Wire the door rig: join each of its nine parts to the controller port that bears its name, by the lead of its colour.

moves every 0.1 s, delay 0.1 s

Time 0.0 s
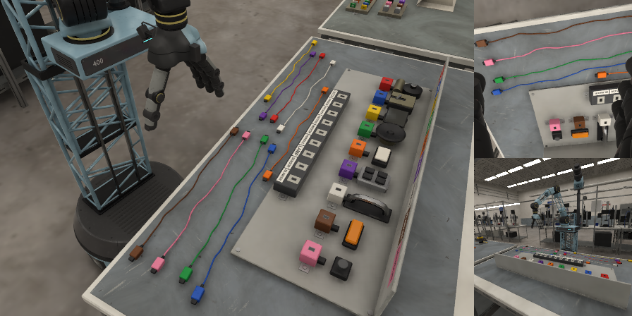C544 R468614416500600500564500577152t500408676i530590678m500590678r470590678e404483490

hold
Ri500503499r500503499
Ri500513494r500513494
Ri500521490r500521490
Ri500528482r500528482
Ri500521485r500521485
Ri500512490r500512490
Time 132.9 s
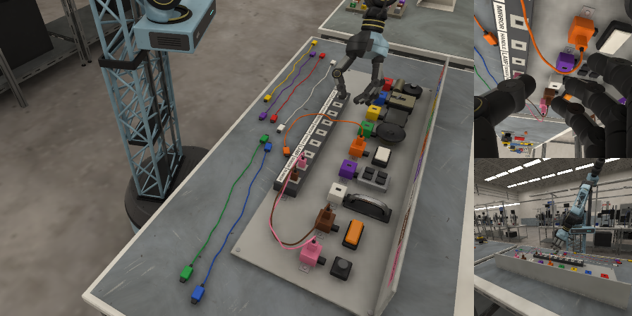C544 R582646469482587454596507474034t500467676i530546681m500524678r470505679e526511556

R467502491511474512500i500495498r500486491
R467502491511474511500r500491492
R467504491511474511500r500494493
R469505492511473510500r500496494
R470508492511473510500r500496493
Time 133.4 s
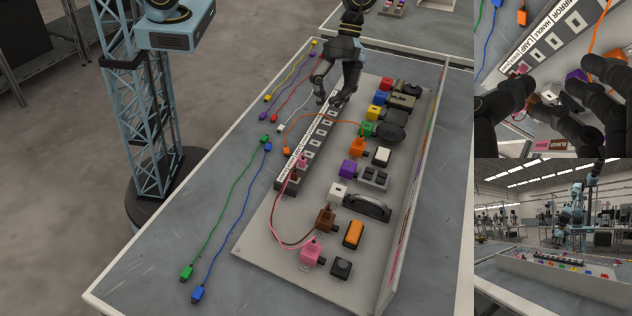C544 R565647465482591463593528523034t500468676i530539679m500524678r470484665e514502542

R471510492510473510500r500496493
R473513493510473509500r500496493
R475515494510472508500r500497493
R476518494511472508500r500497493
R478523494511472507500r500497493
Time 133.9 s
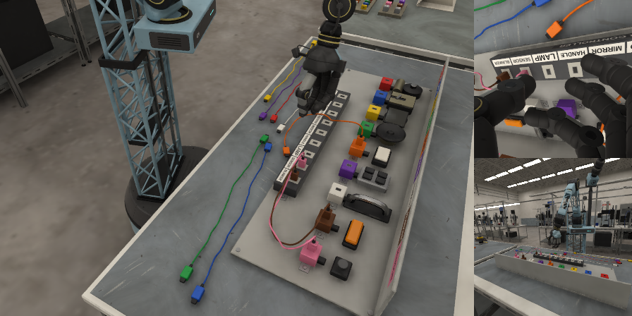C544 R551653462483594471565533569034t500468676i530539679m500524678r470478655e504499529

R479527494510473507500r500498493
R479531495508477505500r500498493
R480533497506483503500r500498493
R485529499503491502500r500499493
R490520500501497501500r500499493
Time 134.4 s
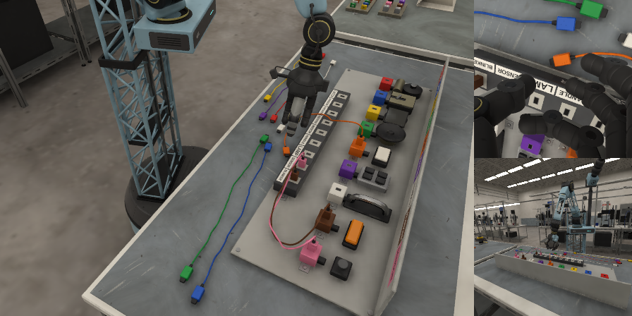C544 R540667459484596479526525593034t500468676i530539678m500524678r470475644e501504514

R496509501r500499493
Rr500499493
Rr500500493
Rr500500493
Rr500500493
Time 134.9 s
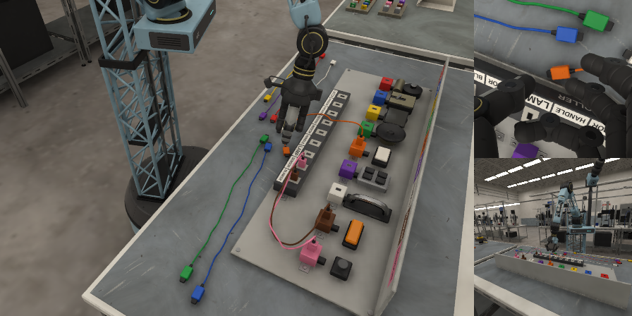C544 R537673459484596479523524594033t500468676i530539679m500524678r470473633e503507512

R502503500r500501493
R504506499r500501493
R505511499r500501493
R506513499500500499500r500501495
R505514500
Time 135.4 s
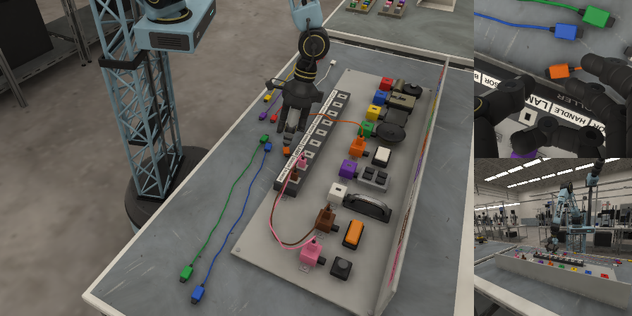C544 R539675459484596479523524594033t500468676i530539678m500524678r470474622e505508511

R503514500
R502513500
R501512500
R500510500
R500508500500500500500
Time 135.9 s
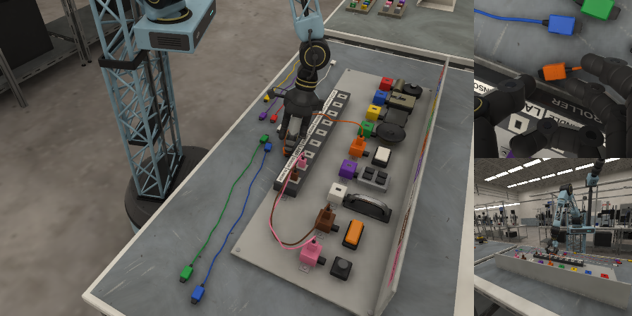C544 R540682459484597479523524594033t500468676i530539678m500524678r470475619e509513509

R500506500
R500505500
R500504500
R499503500
R498501499
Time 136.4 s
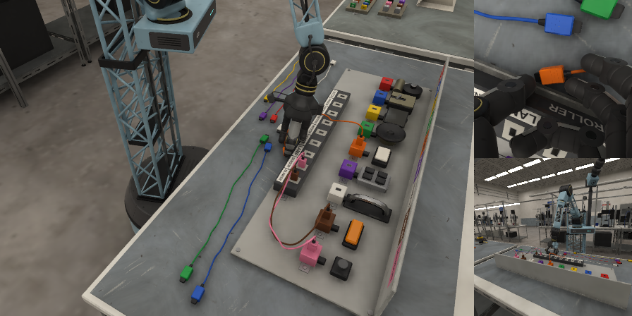C544 R540685459484597479523524594033t500468676i530539678m500524678r470475619e511516508

R496500499
R495500498i500499499
R493500497
R492500496
R490500495i500501500
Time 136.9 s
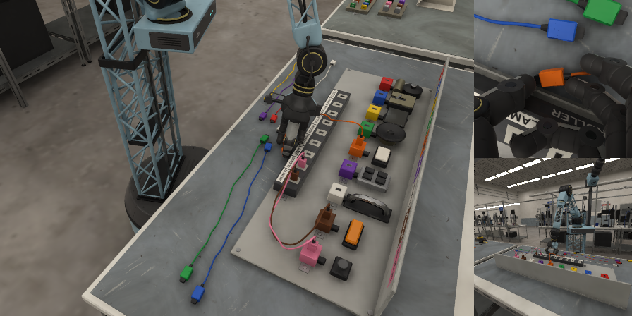C544 R539686458484597479523524594033t500468676i530538678m500524678r470475619e511515508

R489500495
R489500495
R490500495
R490500495
R489500495
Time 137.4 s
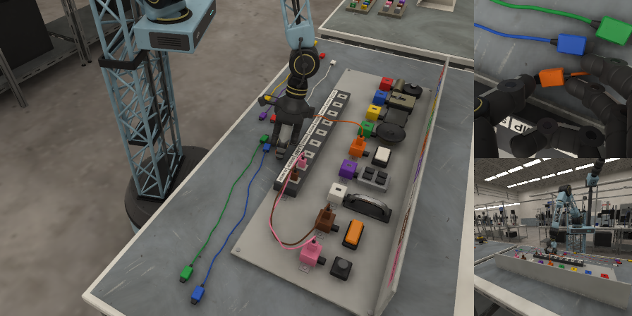C544 R533686456485597479524524594033t500468676i530539678m500524678r470475619e509515506

R488500495
R489500495
R490499495
R494499497
hold
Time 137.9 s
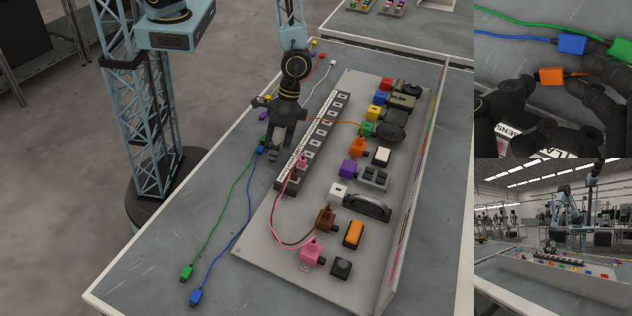C544 R528686453485597479524524594033t500468676i530539678m500524678r470475619e506514504

R500500500
hold
hold
R500491501
R501481502500499500500
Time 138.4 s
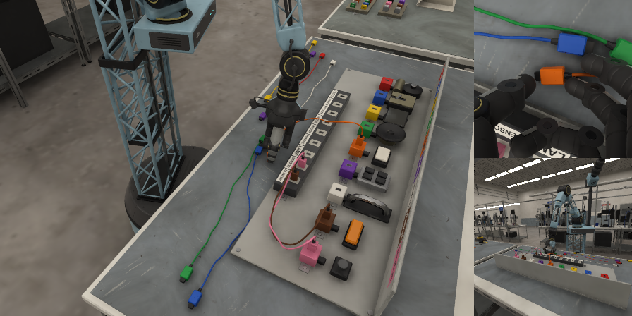C544 R527686453484597479523524594033t500468676i530539678m500524678r470475619e506514504

R500473501500491501500
R499473501501482503500
R499478501502475505500
R499484501502472505500
R498489502501470506500
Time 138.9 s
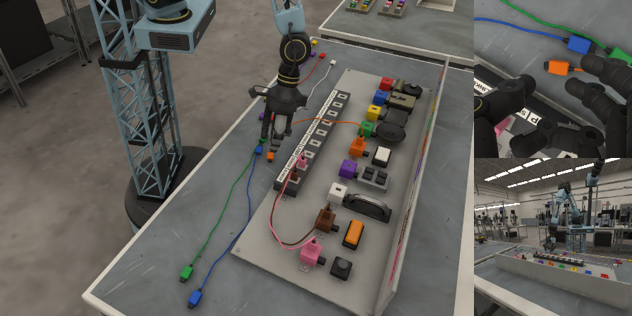C544 R527675453486596477507524597033t500468676i530539678m500524678r470475619e497506507

R498490503501469506500
R498490505501469506500
R498490505500469506500
R498492506500470507500
R499496508500470507500
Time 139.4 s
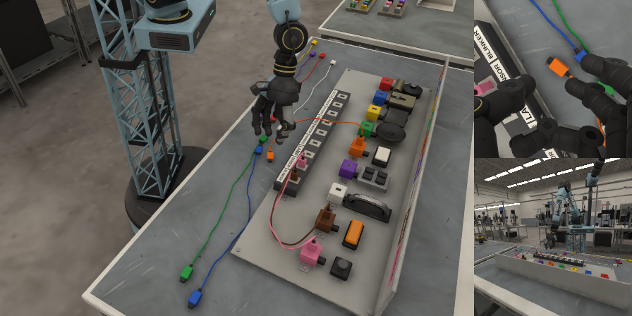C544 R526669455490595472448519583033t500468676i530539678m500524678r470475619e491501509

R498502507500470508500
R498507505499470508500
R499510504499470508500
R500511503499471508500
R499511503499473508500
